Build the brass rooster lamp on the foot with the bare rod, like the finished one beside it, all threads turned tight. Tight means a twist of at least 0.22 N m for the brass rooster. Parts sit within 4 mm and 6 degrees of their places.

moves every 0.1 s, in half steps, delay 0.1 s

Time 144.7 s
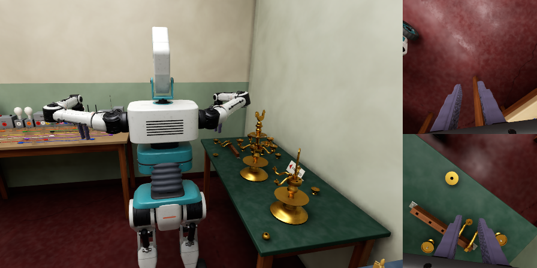C520 R541649667503600502445500584032e566570597 L308643608504600508404502528032e320577529

R576556541502552494500e480520520 L402536509500440504500
R570556537504548494500e478526524 L408534509500444504500
R552554526502536496500 L428526507500456502500
R530544518502524498500 L450518506502470502500
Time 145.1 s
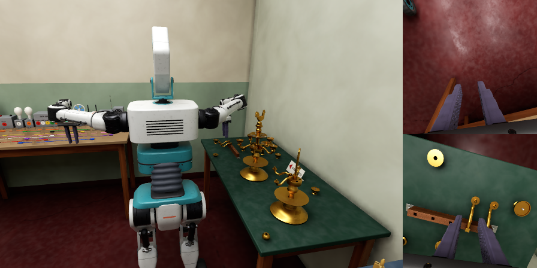C520 R556661675507600501477501597032e561576602 L289650610500600508401501488032e322579537

R514526508502512498500 L474510504502484502500
L492502502
hold
hold
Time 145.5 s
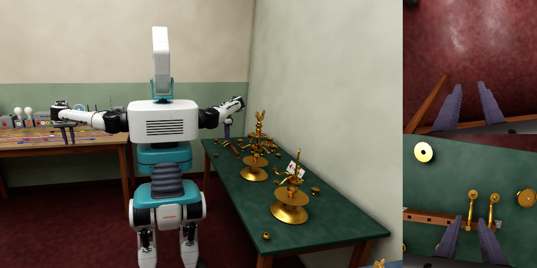C520 R557664676508600501482500598032e560578603 L285651610498600509402500481032e322579538

L500500502
hold
R500512500
R500534500
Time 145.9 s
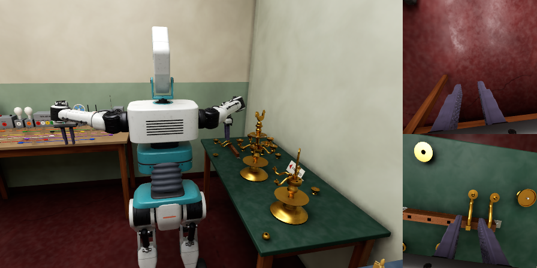C520 R558665676508600501482500598032e560578603 L285651610498600509402500481032e322579538

R500552500500498500500
R500558500
R500550500
R500536500
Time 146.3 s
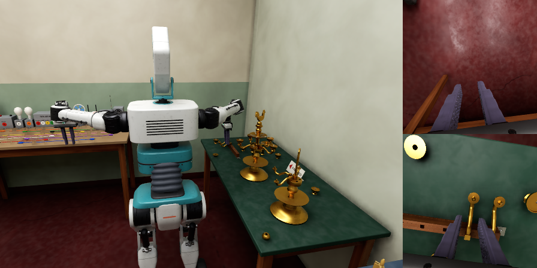C520 R558676676508600501481500598032e558584604 L285651610498600509402500481032e322579538

R500522500
hold
R500502500
R500500500500500500468
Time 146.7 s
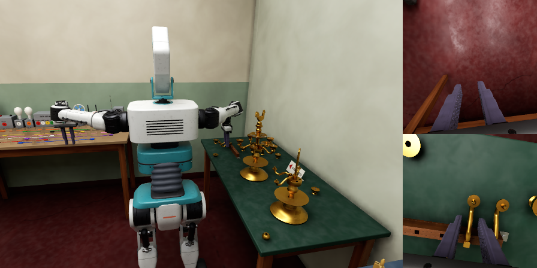C520 R557679676508600502481500598032e557585605 L285651610498600509402500481032e322579538

hold
hold
hold
hold
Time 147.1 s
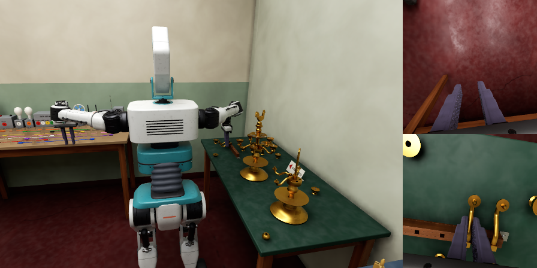C520 R558679676508600502481500598009e557585605 L285651610498600509402500481032e322579538

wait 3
R500484500 L500486500
R500468500 L500474500
R498458500e506472496 L500478500e500496500
R496452500500498500500 Le500496502
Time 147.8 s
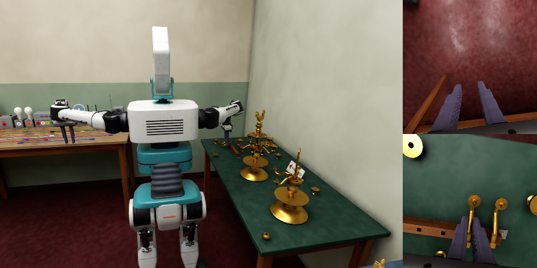C520 R558675676508600502481500598009e559582604 L285648610498600509402500481032e322578538

R484436494500490500500
R470422486500480500500
R454416476500470500500
R442418470498460500500
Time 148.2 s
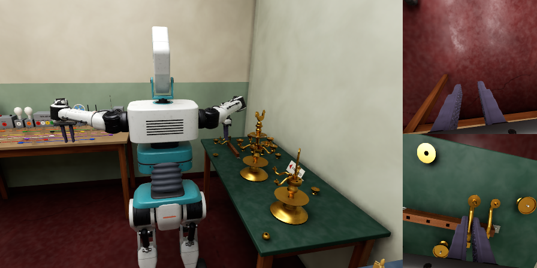C520 R553660674508600503471499596009e564573600 L285648610498600509402500481032e322578538

R434424465498454500500
R430430461498450500500e512464480
R428432459498446500500e508464482
R426432457498444500500
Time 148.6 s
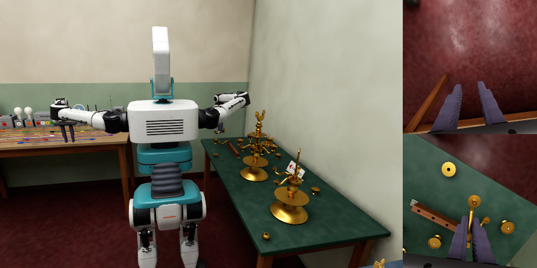C520 R538644666507600506439500579009e567566595 L285648610498600509402500481032e322578538

R426432455498444500500
R428434453498444500500
R430432453498444502500
R432432451498444502500
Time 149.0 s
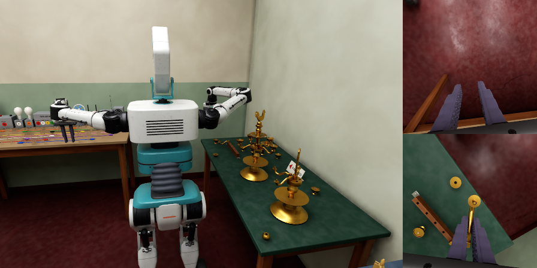C520 R523629656505600508412500547009e567561593 L285648610498600509402500481032e322578538

R434430451498446500500e490466494
R434430449498446500500
R436430449500448500500
R438430447500450500500
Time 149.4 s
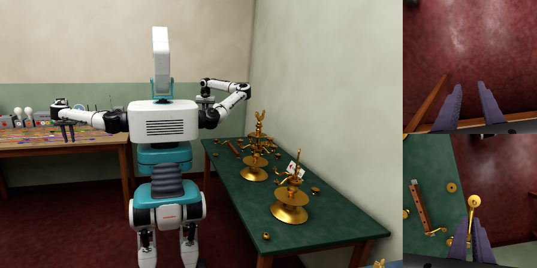C520 R508614645501600509400500507009e565554592 L285648610498600509402500481032e322578538

R438428447498450500500
R438428447498450502500
R440428446498452502500e472462500
R442426446498454500500
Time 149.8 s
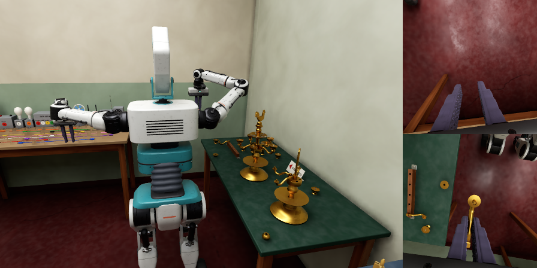C520 R495598634497600509405500469009e560547592 L285648610498600509402500481032e322578538

R442426446500456500500
R442430448500458500500
R452440456500464500500
R464454464498472500500
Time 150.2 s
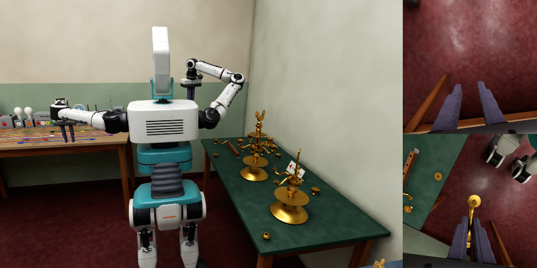C520 R483582622495600508420501440009e552540593 L285648610498600509402500481032e322578538

R480474480498484502500
hold
R500500500
R500500500500500500500
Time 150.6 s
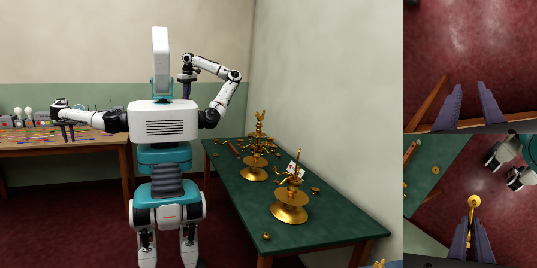C520 R479578619494600506426500432009e550538593 L285648610498600509402500481032e322578538

hold
B500500496
B500500490
B500500484
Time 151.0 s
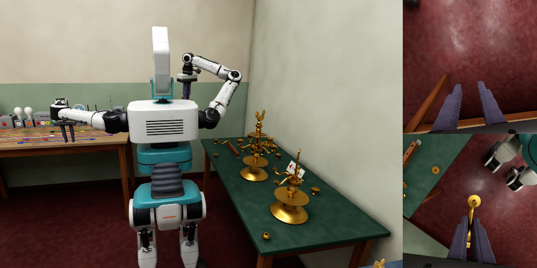C520 R480578618494600506426500433009e551538592 L286648612498600509402500482032e322578540

B500500477
L500500502 B500500470
R502500500 B500500463
L502500502 B500500457
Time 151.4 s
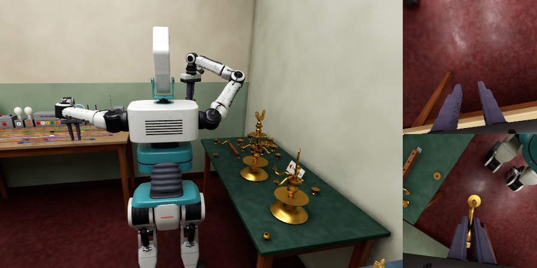C520 R488578616495600507421500439009e557538583 L294648625499600509401500489032e325578552

B500500452
B500500447
B500500441
R502500500 B500500436
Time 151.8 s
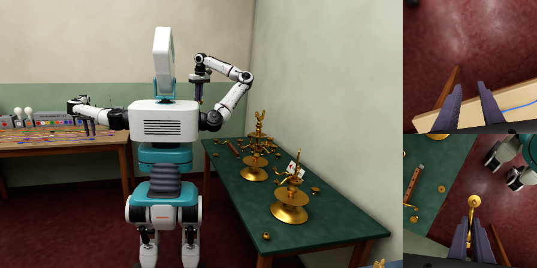C520 R503578611496600508413500452009e567538566 L312648649500600509400500505032e333578573

L502498502 B500500432
B500500428
B500500425
B500500422
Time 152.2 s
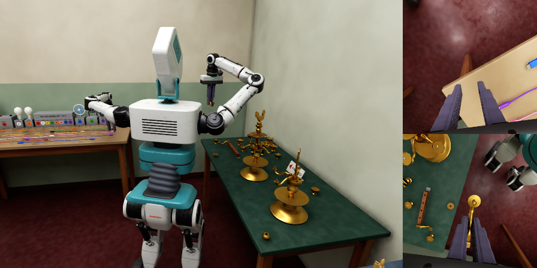C520 R522578599497600508404500471009e575538542 L344648677502600509403500526032e348578599

L500500500 B500500419
B500500418
B500500417
L500500500500500500500 B500500416
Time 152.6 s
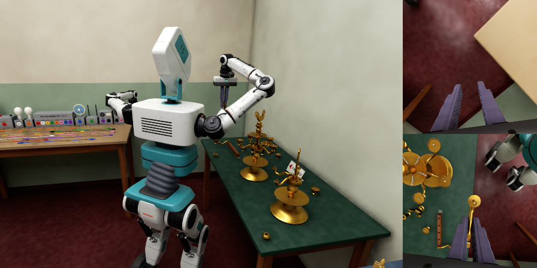C520 R541578581499600509400500495009e578538512 L387648700504600508412500548032e372578624

B500500415
B500500416
B500500417
B500500419
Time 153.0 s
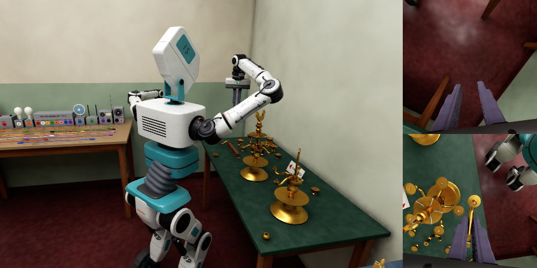C520 R554578558502600509402500521009e573538482 L436648712506600506428500569032e403578642

B500500421
B500500424
B500500427
B500500430
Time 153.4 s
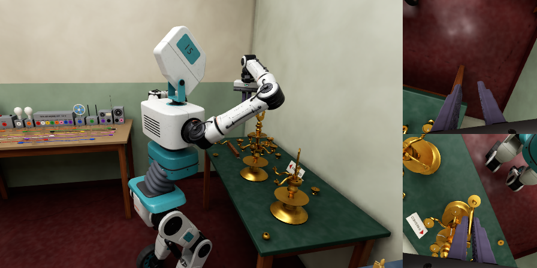C520 R562578534504600508410500543009e562538456 L483648711507600505446500584032e434578651

B500500434
B500500439
L498500500 B500500445
B500500450
